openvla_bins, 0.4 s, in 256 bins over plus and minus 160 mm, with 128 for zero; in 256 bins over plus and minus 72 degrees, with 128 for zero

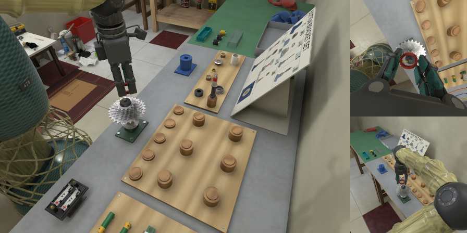R -143 -93 593, 1 68 73, 36 68 -64, 42. Camera 546, -1 -68 -73

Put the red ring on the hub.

124 143 131 128 120 119 66
